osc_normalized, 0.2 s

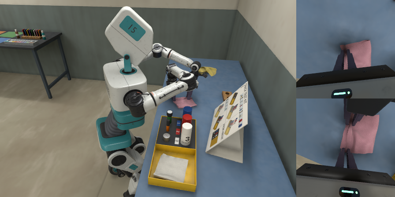R 421 76 16, 11 -2 -99, -20 -98 0, 10. L 532 52 18, -10 2 -99, -20 -98 0, 12. Base. Camera -168 -1048 888, 27 78 -57, 94 -33 -1

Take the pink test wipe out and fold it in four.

[0.005, 0.027, 0.002, 0.000, -0.003, 0.000, 0.54, 0.009, 0.023, -0.004, 0.000, 0.000, 0.000, 0.55, 0.000, 0.000, 0.000]
